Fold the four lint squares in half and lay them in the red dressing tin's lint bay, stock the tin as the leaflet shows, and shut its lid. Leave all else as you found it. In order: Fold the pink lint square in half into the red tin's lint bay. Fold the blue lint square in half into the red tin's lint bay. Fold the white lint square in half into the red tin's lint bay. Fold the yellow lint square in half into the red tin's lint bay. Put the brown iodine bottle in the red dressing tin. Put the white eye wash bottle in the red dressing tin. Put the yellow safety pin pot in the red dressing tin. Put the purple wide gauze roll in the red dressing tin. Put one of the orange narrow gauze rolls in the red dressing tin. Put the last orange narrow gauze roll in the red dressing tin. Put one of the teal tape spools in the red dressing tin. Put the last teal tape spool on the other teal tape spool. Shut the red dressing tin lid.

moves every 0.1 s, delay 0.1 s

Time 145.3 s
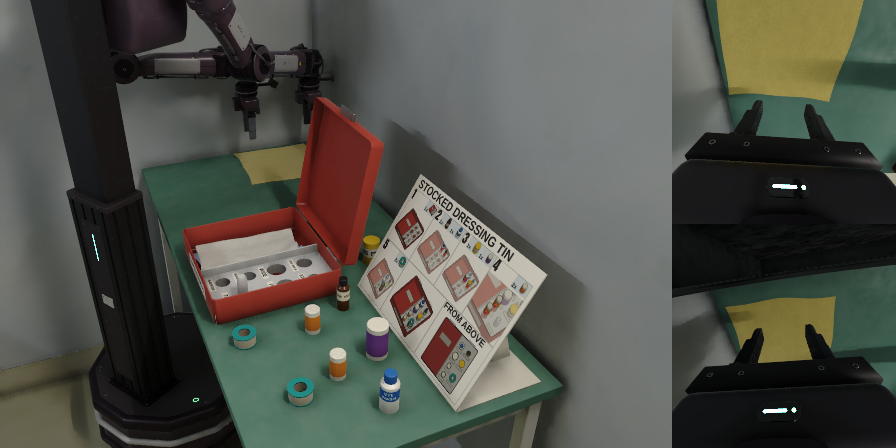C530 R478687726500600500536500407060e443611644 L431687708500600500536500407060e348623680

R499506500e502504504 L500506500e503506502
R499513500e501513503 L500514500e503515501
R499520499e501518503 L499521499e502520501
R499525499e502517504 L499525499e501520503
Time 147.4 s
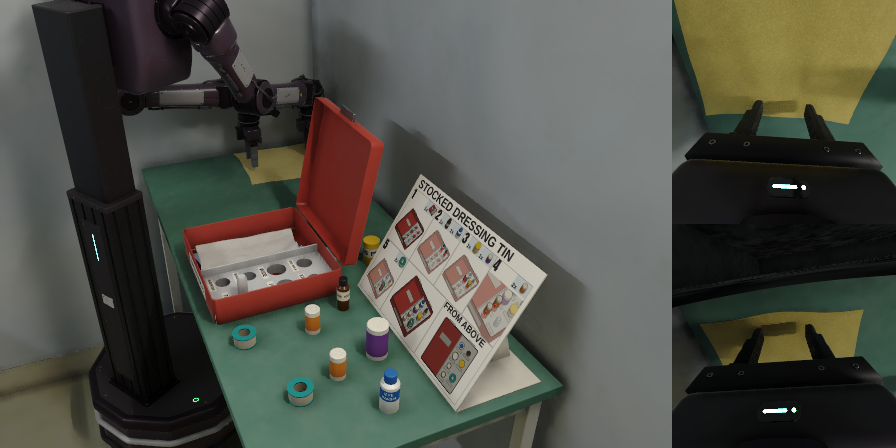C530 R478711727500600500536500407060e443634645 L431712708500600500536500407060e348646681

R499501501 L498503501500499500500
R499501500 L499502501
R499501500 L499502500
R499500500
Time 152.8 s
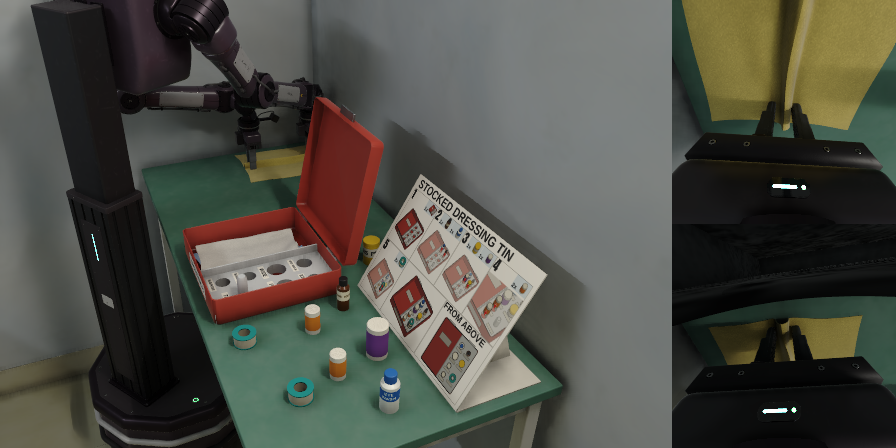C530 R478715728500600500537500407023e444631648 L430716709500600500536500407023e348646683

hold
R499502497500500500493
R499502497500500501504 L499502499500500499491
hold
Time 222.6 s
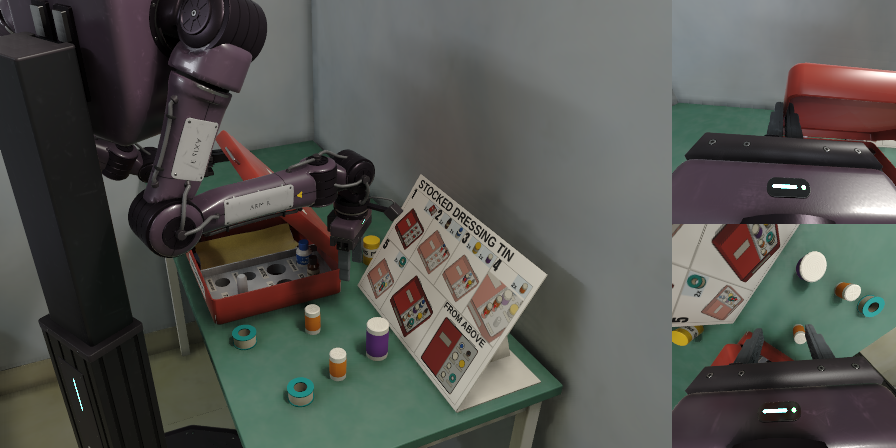C530 R507678508500600500463500407060e434618454 L441655599592502540540500408003e320607546

L499501499
hold
hold
R502498505500502500497
R504496513500503500497
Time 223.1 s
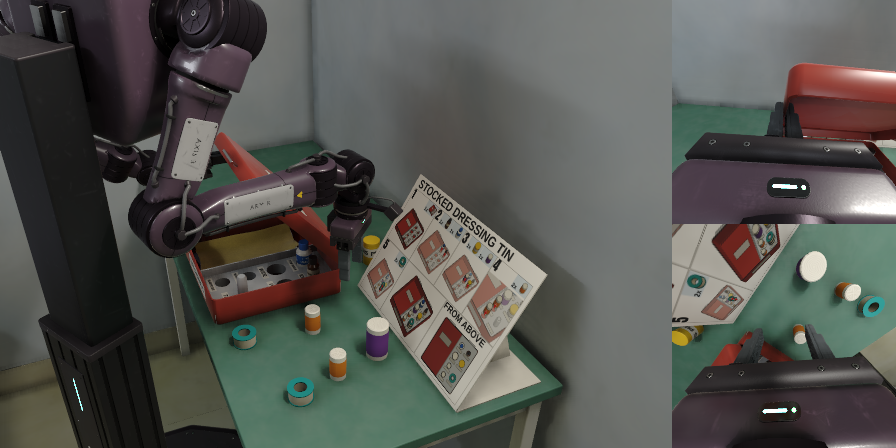C530 R507678508500600500463500407060e435619454 L441655599592502540540500408003e320607545

R506495520500505500500
R507494525500507500500
R508493528501507500500
R508493528501507500500
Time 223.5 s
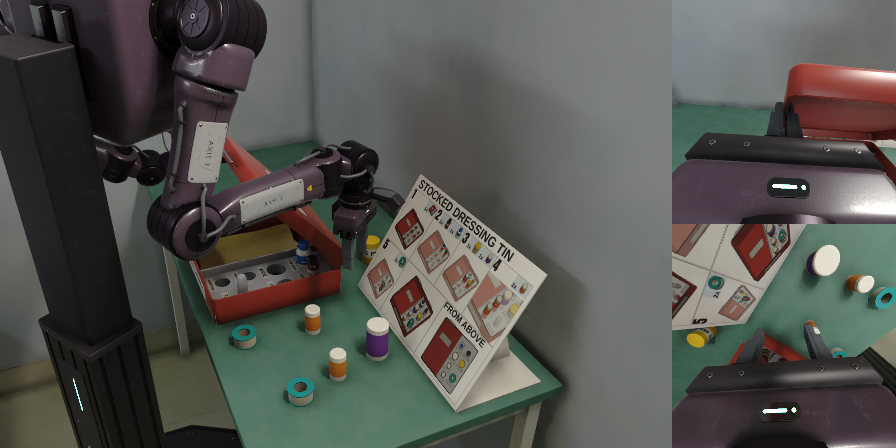C530 R510676518500600499455500411057e445622458 L441655599592502540540500408003e320607545

R508493527500507500500
R508493527500507500500
R507496528501507500500
R505499529501507500500
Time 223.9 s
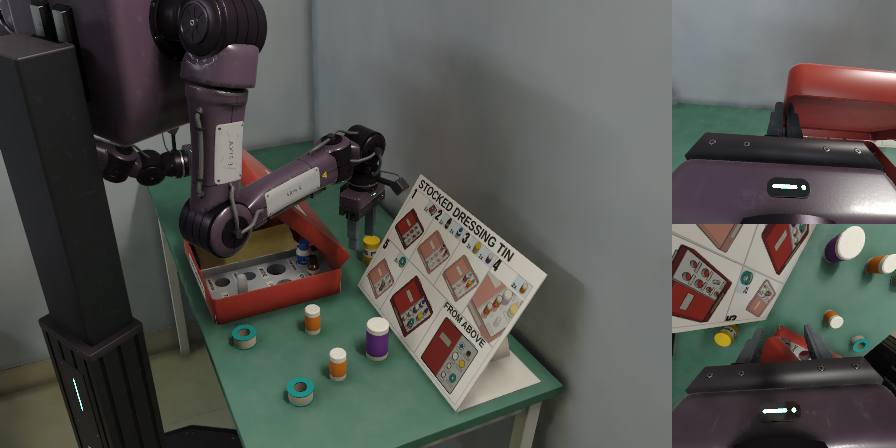C530 R513673531500600500445500416057e455625465 L441655599592502540540500408003e320606545

R503500529500507500500
R503501529500507500500
R503502529501507500500
R502502529501507499500
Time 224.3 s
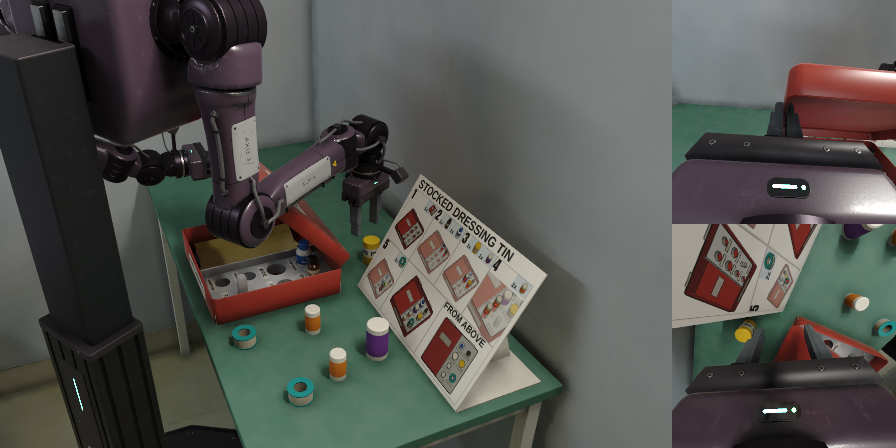C530 R515674545500600500436500423057e462625474 L441655599592502540540500408003e320606545

R502503529500507499500
R504504529500507500500
R505507528501505500500
R506512526501503500500
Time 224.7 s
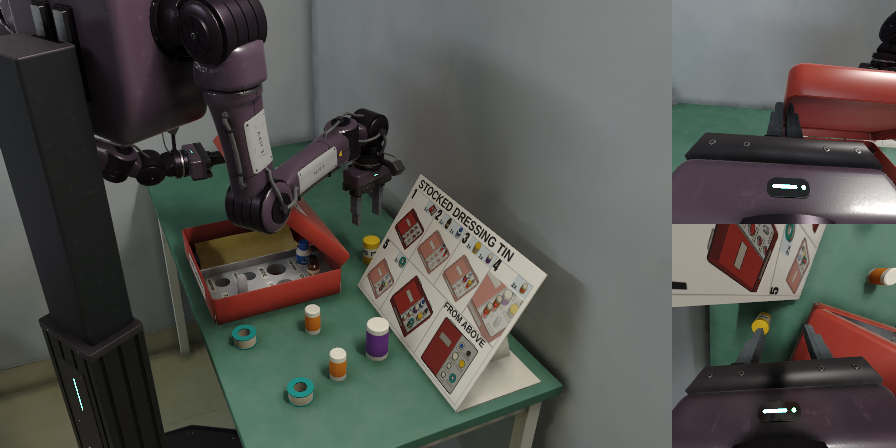C530 R517675558500600500428500430057e468624484 L441655599592502540540500408003e320606545

R508515524
R508517522
R506518517
R504517511
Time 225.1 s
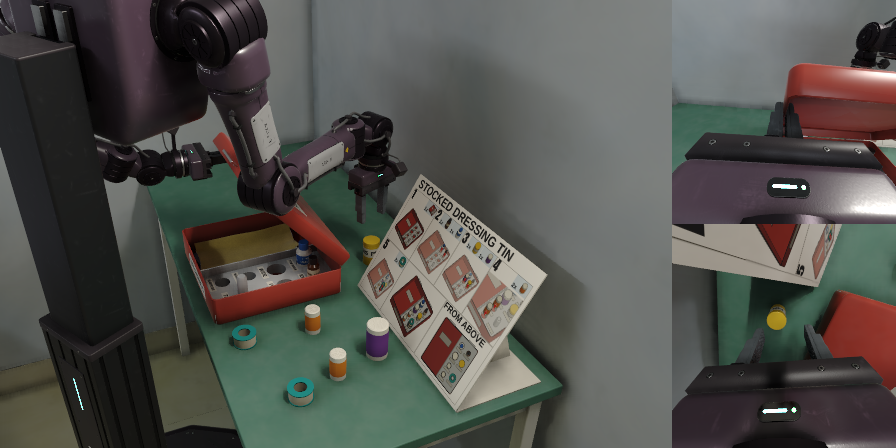C530 R520683569500600500427500431057e471621495 L441655599592502540540500408003e320606545

R502514506
R501510501
R500505499
hold
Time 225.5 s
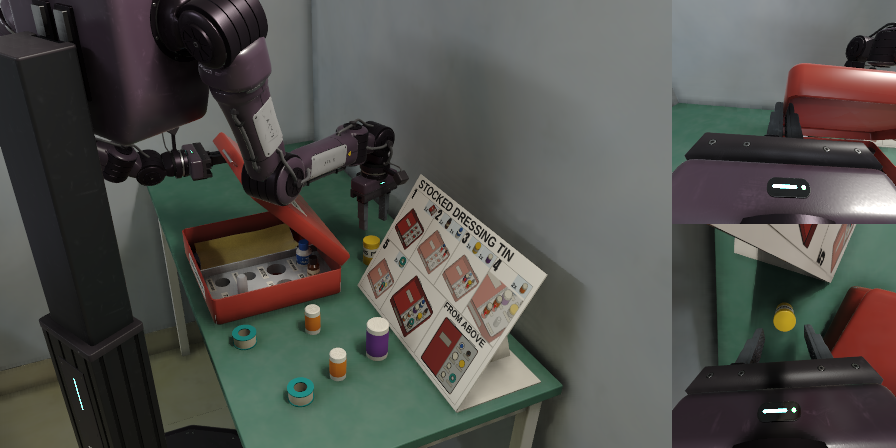C530 R521689571500600500427500431057e471620497 L441655599592502540540500408003e320606545

R500500499
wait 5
R500499500
hold
hold
hold
R499505499
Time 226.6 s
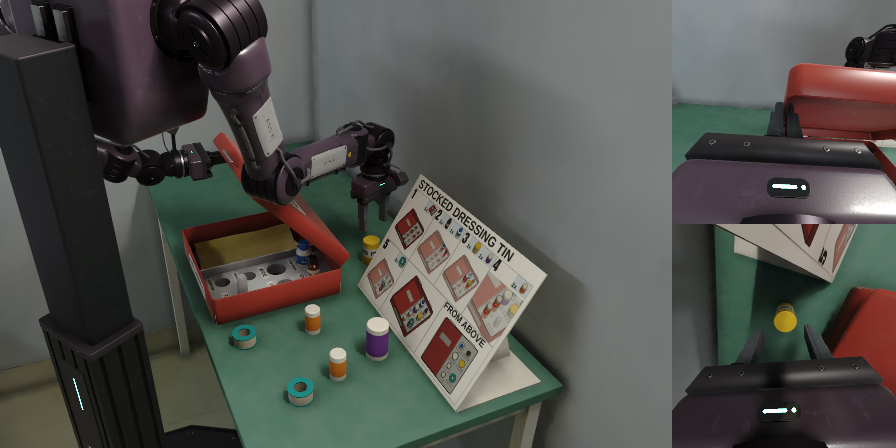C530 R521689572500600500427500431057e471620498 L441655599592502540540500408003e320606545

R498511499
R498516499
R499520499
R500522499
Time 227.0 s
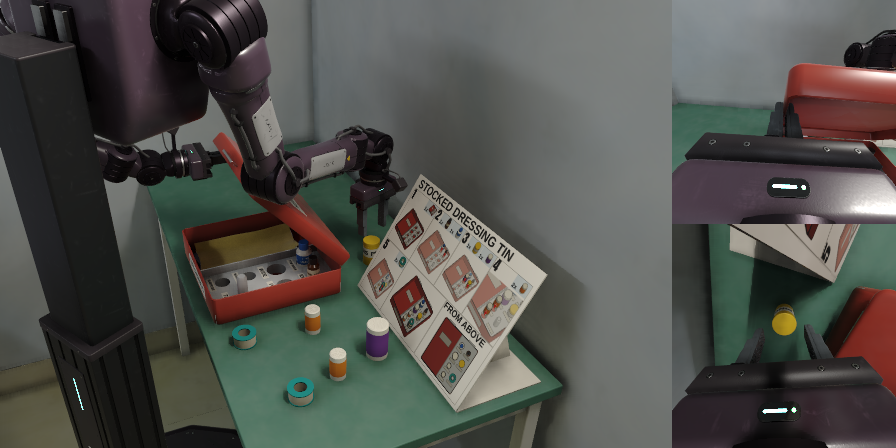C530 R521695572500600500427500431057e471620499 L441655599592502540540500408003e320606545

R500521499
R500518499
R500516499
R500512499
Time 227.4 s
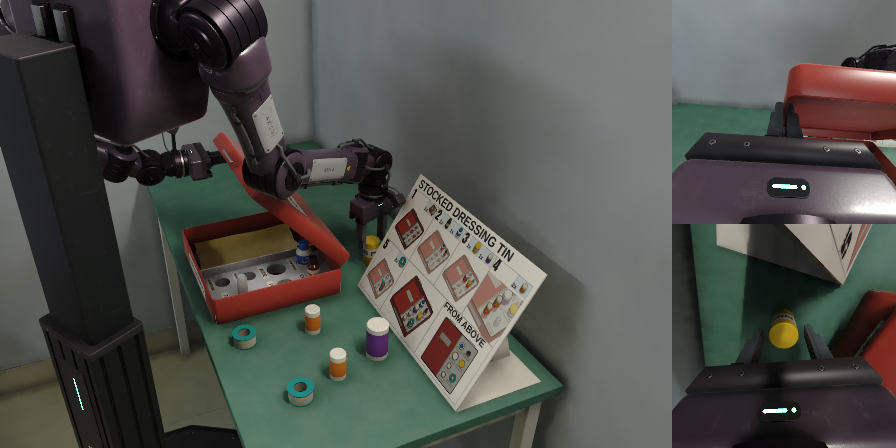C530 R521704571500600500427500431057e472618502 L441655599592502540540500408003e320606545

R499508499
hold
R500500499
hold
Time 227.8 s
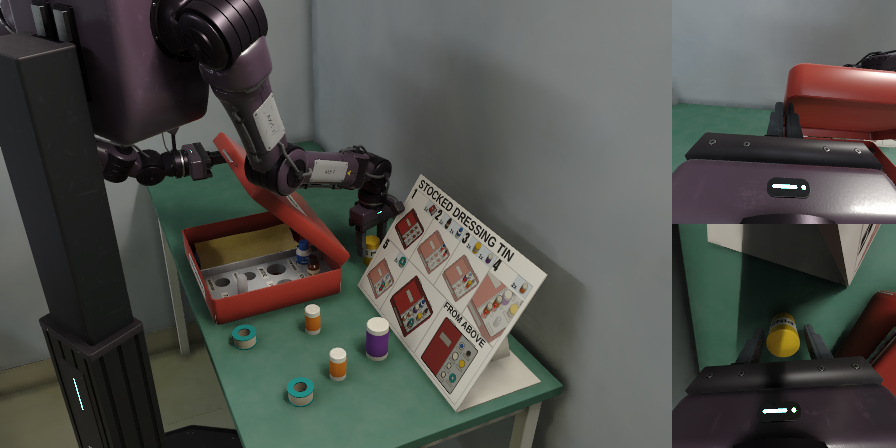C530 R520707571500600500427500431057e472618503 L441655599592502540540500408003e320606545

hold
R500500499500500500460
R500500499500500500460
R500499500500500500460
R500499499500500500460
R500499499500500500460
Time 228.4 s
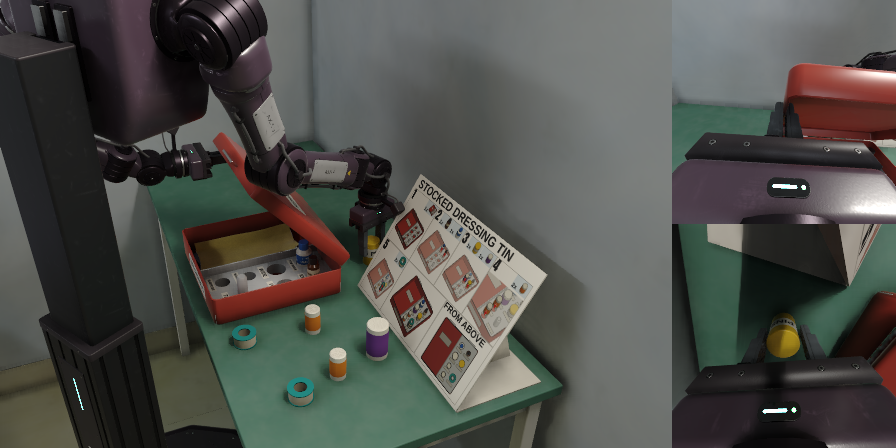C530 R520707572500600500427500431041e472618503 L441655599592502540540500408003e320606545

hold
hold
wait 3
R500492499
R500484499
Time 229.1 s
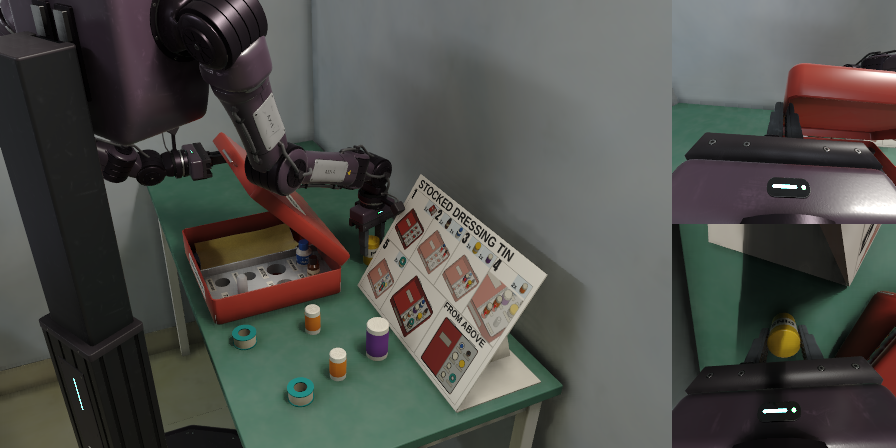C530 R521706572500600500427500431041e472618503 L441655599592502540540500408003e320606545

R500476499
R499471499
R500467499
R500467499
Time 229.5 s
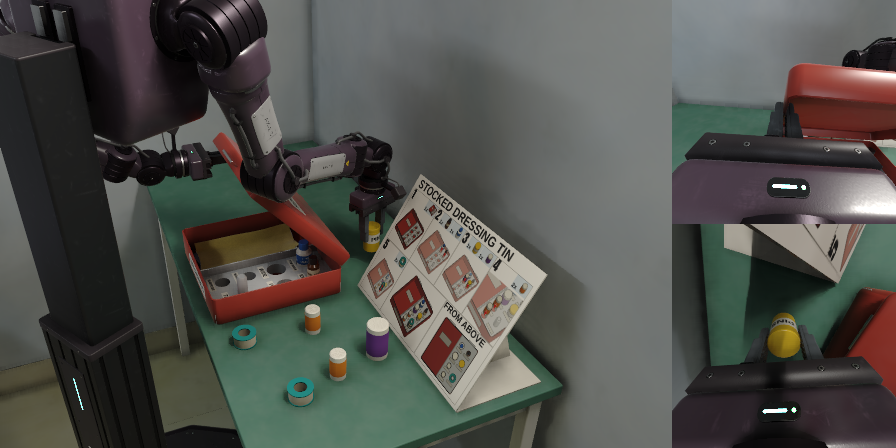C530 R520693571501600500427501431041e470620499 L441655599592502540540500408003e320606545

R500467499
R499469496
R497472488
R494476481
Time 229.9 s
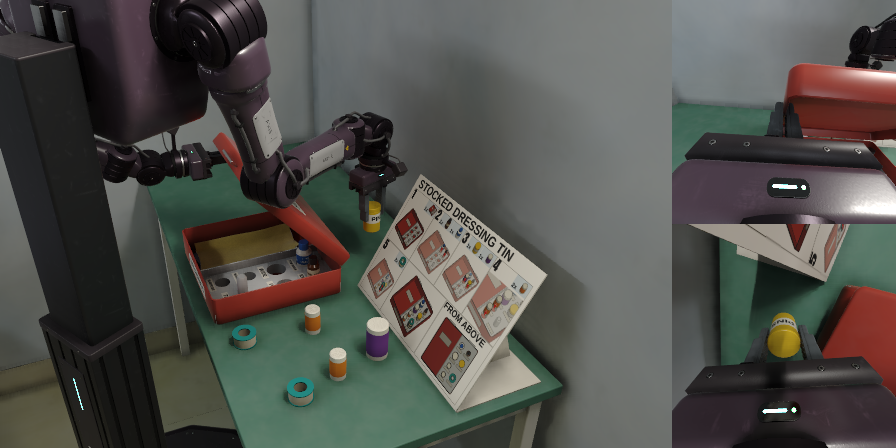C530 R520680569501600500427501431041e471622494 L441655599592502540540500408003e320606545

R493479477
R493481474
R493487471499497500500
R495493469499494500500
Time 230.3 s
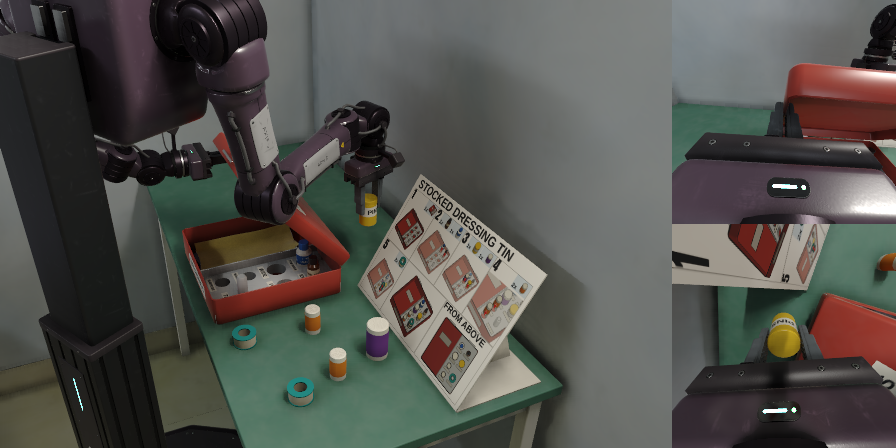C530 R516672558501600500429501430041e469624482 L441655599592502540540500408003e320606545

R497497469500493501500e485503477
R497499469500493501500e482502479
R496499469500493500500
R497499469500493500500
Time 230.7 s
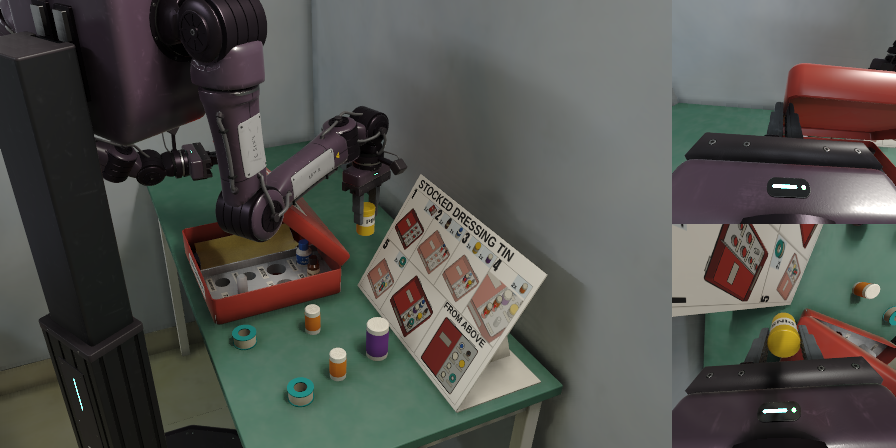C530 R515671544500600500437500423041e462625472 L441655599592502540540500408003e320606545

R497500468500493500500
R496501469500493500500
R494503470499492500500
R492505471499491500500
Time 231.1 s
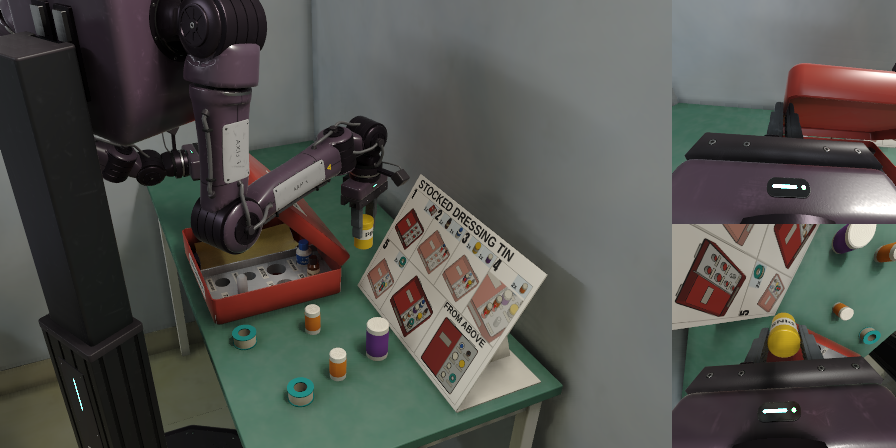C530 R513671531500600500446500416041e453624463 L441655599592502540540500408003e320606545

R491507471500492500500
R491508471500492500500
R491508471500492500500
R491508472500492500500
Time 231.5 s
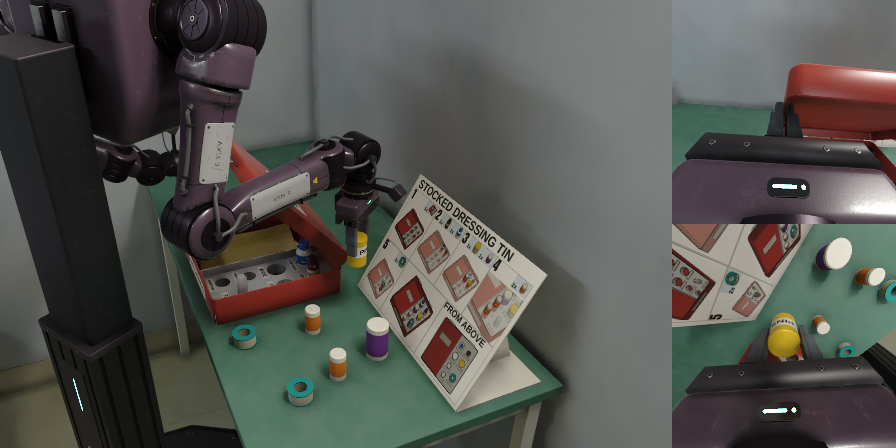C530 R509675518500600500458500409041e443621457 L441655599592502540540500408003e320606545

R492507475500493500500
R493506479499494500500
R495504484499495500500
R497503488500497500500
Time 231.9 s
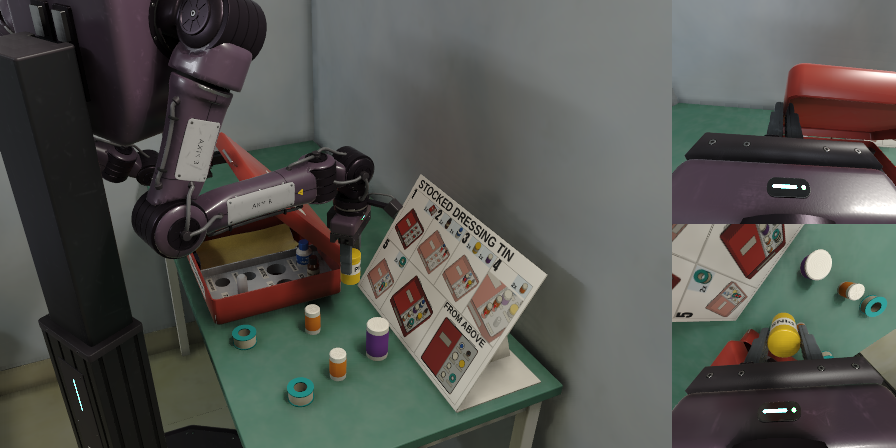C530 R506678509500600500467500406041e435618454 L441655599592502540540500408003e320606545

R498501494
R499500498500499500500
hold
hold
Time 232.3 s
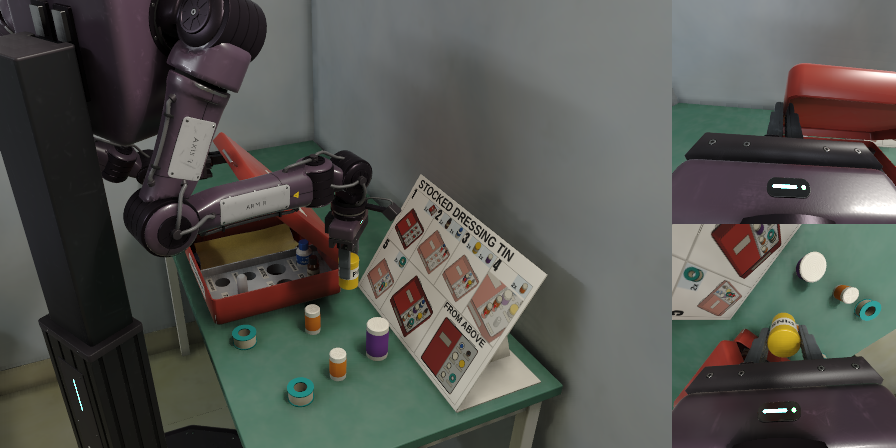C530 R506678507500600500468500405041e433617453 L441655599592502540540500408003e320606545

L503496501499500502500
L507492503498500505500
L513489505497500507500
L516487507497500508500
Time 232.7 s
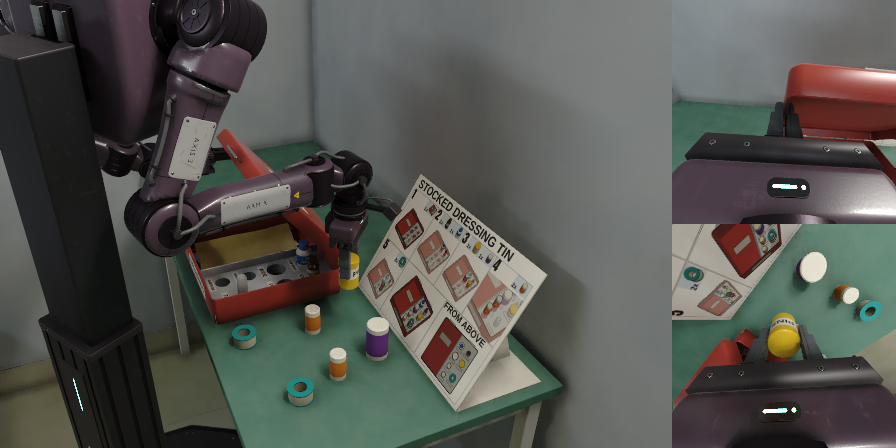C530 R506678507500600500468500405041e433617453 L444652600591511540540500408003e320606548

L519486508497500508500
L521487509497500508500
L521487509497500507500e510506516
L521489508497500507500
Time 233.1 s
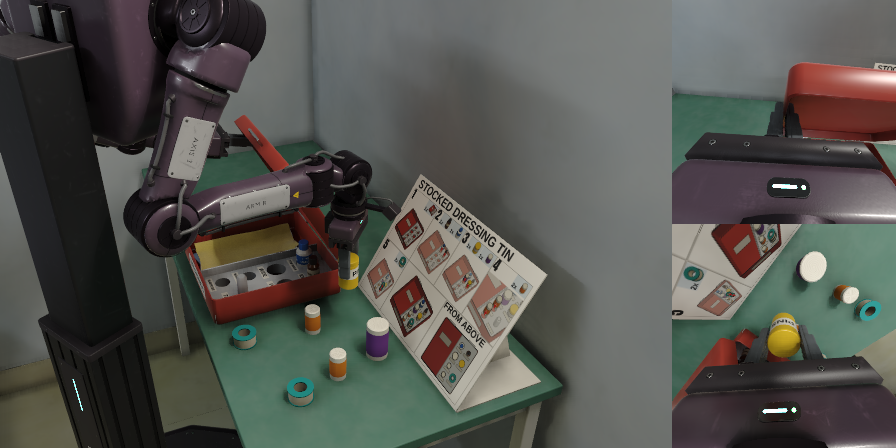C530 R506678507500600500468500405041e433618453 L453647604588526539540500408003e323607554

L522490509497500508500
L522491509496500508500
L522493508497500508500
L522494508497500507500
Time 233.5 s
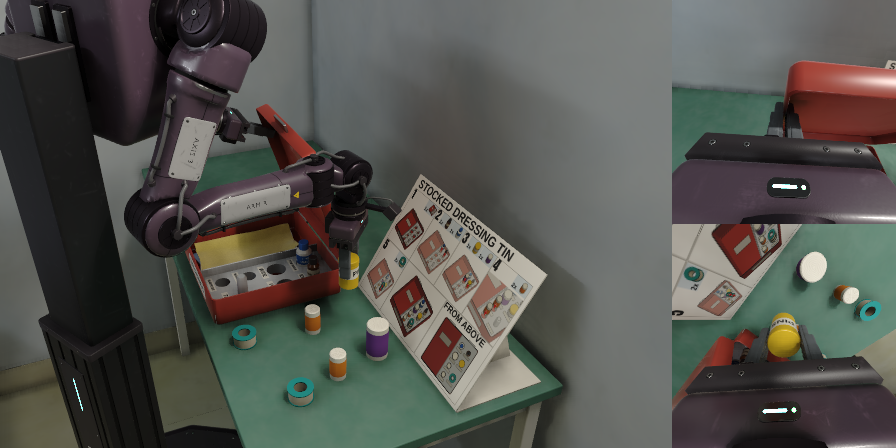C530 R506678507500600500468500405041e433618453 L463644608583542537540500408003e331612561

L522496508497500507500
L522497508496500508500
L522498508496501508500
L522499508497501508500
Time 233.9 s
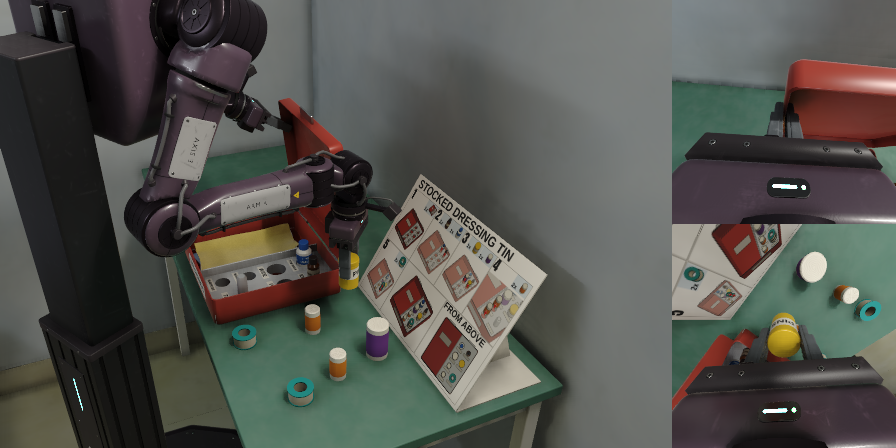C530 R506678507500600500468500405041e433617453 L473643613576555533540500408003e345616568

L522501508497500508500
L521502508497500508500
L519502507497500507500
L516502505498500505500
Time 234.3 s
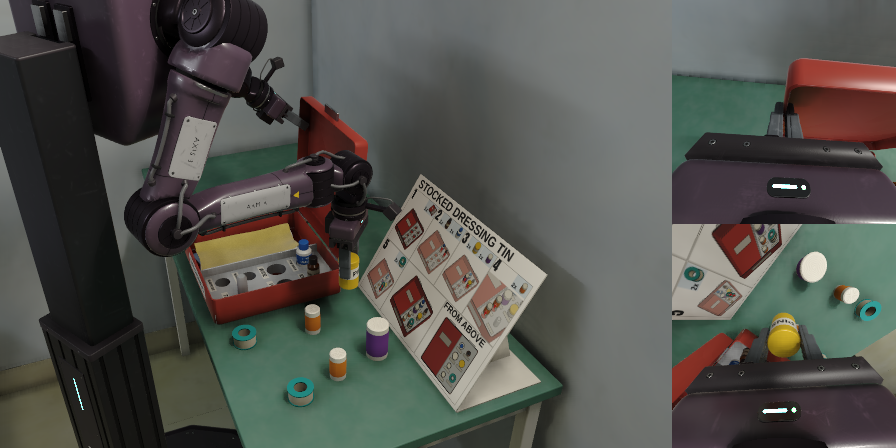C530 R506678507500600500468500405041e433617453 L482644617568567530540500408003e361618573

L512502503499500504500
L508501502499500502500
hold
hold
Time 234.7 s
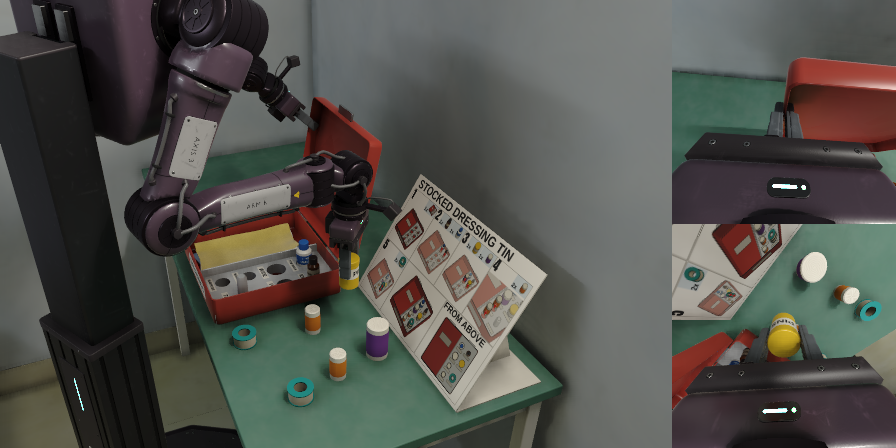C530 R506678507500600500468500405041e433617453 L486645618564571528540500408003e368618575

hold
L500500498500500500521
hold
hold
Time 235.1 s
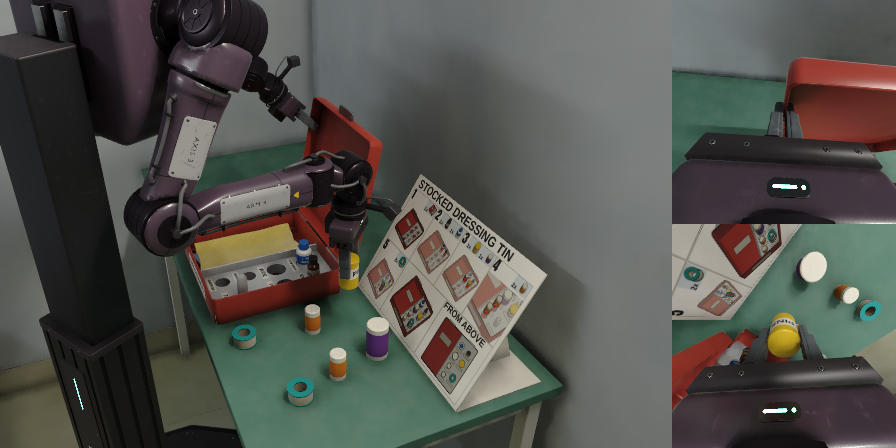C530 R506678507500600500468500405041e433617453 L486645619564571528540500408003e368618575

L500499498
hold
hold
hold
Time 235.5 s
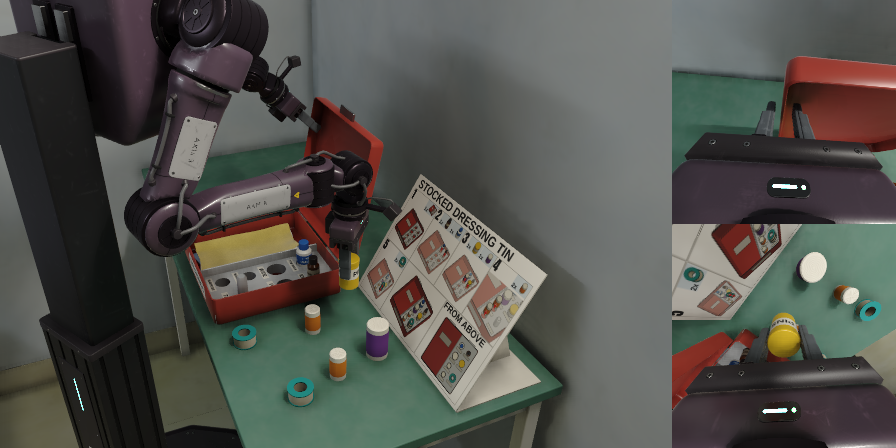C530 R506678507500600500468500405041e433617453 L486645618564571528540500408024e368618575

hold
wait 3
R495500503 L494498497
R489501508 L488497494
R483501513 L481495492
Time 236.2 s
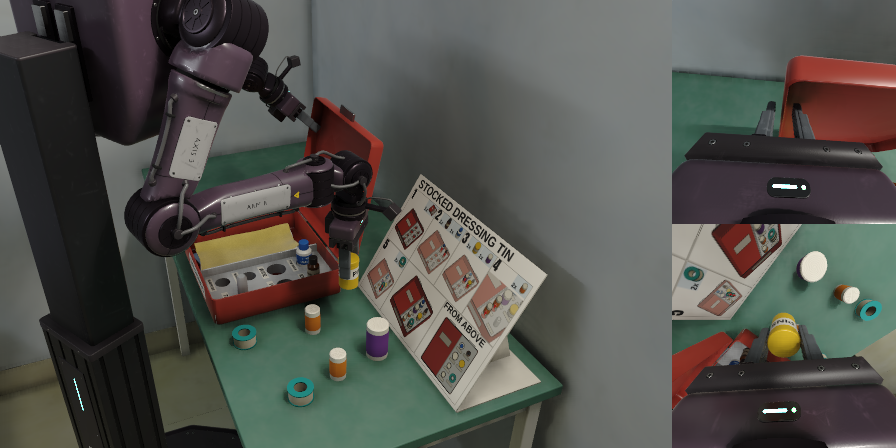C530 R504678509500600500468500405041e434617452 L485645617564571528540500408024e366618574

R479501516 L477494490
R478501518 L475495491
R478502519 L474497493
R478502519 L475500497
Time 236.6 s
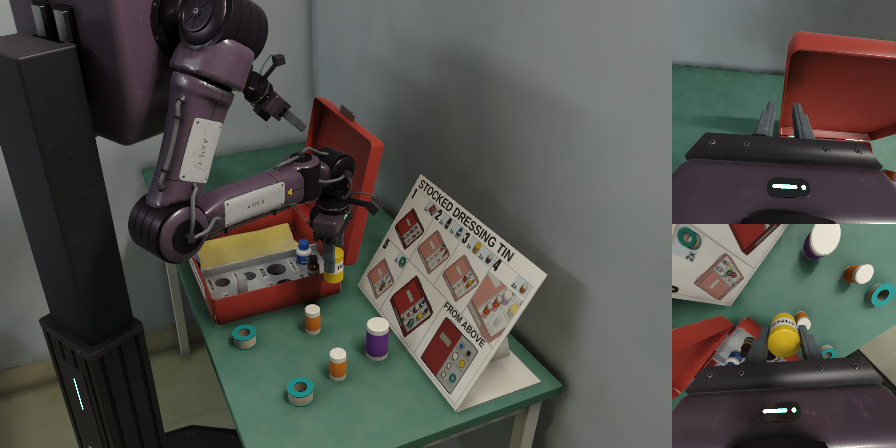C530 R496679516501600500468500405041e439617446 L474643614565571528540500408024e356619570

R479502518 L475504501e476495498
R479501518 L474505503
R478501519 L474506504
R478502518 L474506504
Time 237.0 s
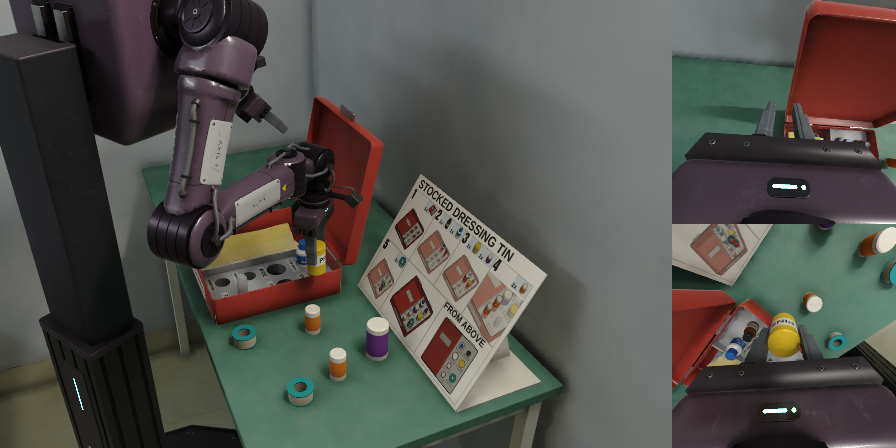C530 R486680525501600500468500405041e447618444 L463645615565571528540500408024e345616569

R478502518 L474506504
R478501518 L475505504
R479502517 L475506504
R481507516 L475506504
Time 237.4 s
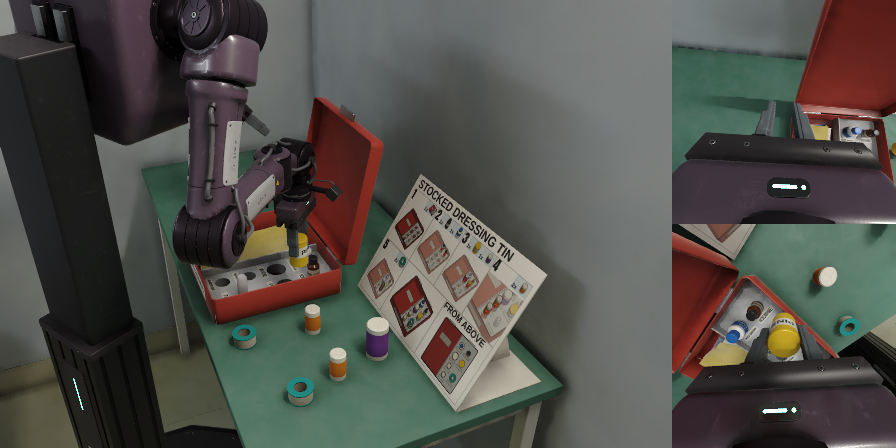C530 R476681533501600500468500405041e455620447 L452647617565571528540500408024e336612566

R485513513 L474506504
R491520507 L474506503
R497525501 L475505503
R499524498 L478504503
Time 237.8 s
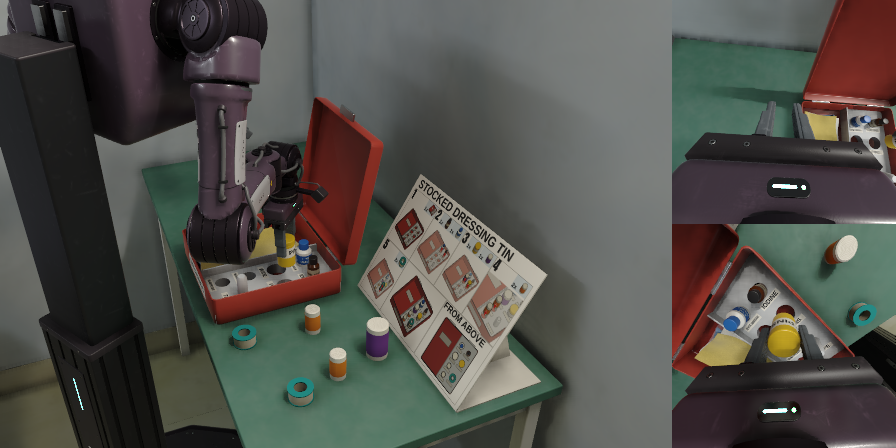C530 R471689539500600500468500405041e454621451 L440651619565571528540500408024e326608564

R500520498 L482504502
R501515499 L487503501
R501510499 L491502501
R500505499
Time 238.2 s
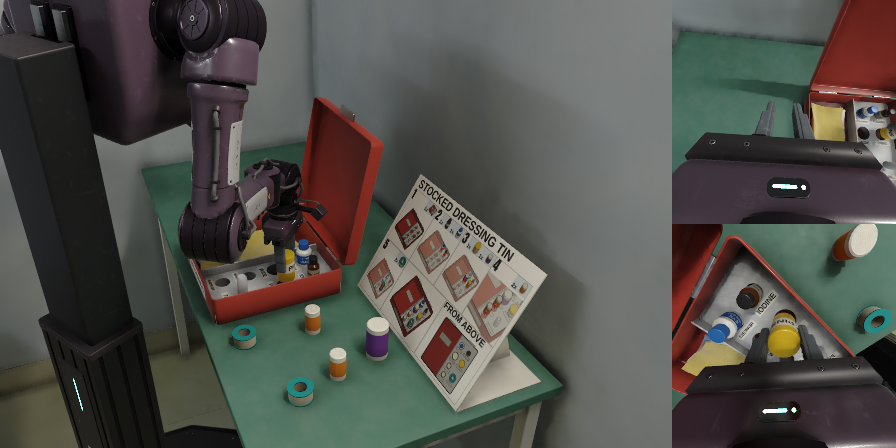C530 R471697538500600500468500405041e452622452 L433652621565571528540500408024e322605562

L499499499
hold
hold
hold
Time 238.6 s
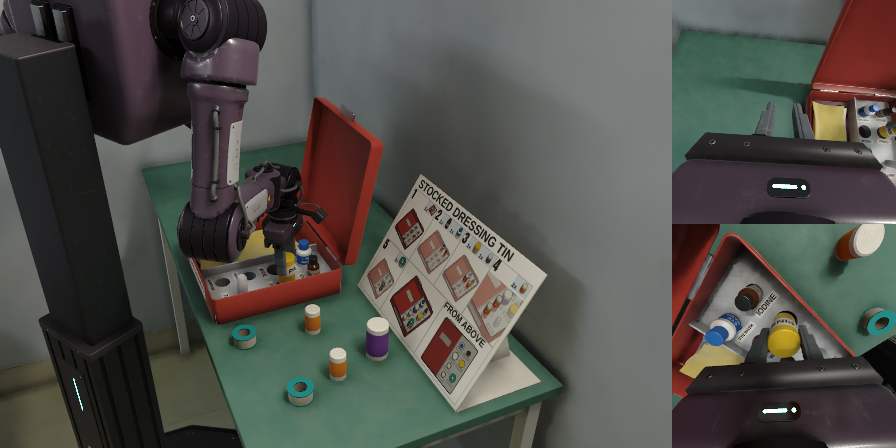C530 R471698538500600500468500405041e452622453 L432652621565571528540500408024e322604562

hold
hold
L501499497
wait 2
L500500499
hold
